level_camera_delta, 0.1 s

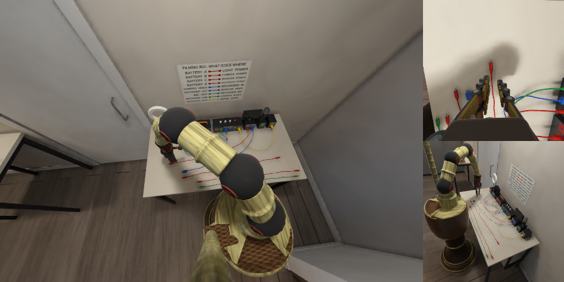R -274 973 385, -1 100 0, -18 -1 98, 20. Base. Head -6 61. Camera 1050, 0 88 48, 100 -1 0

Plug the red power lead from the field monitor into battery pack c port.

R480517491499498501500 B500500500
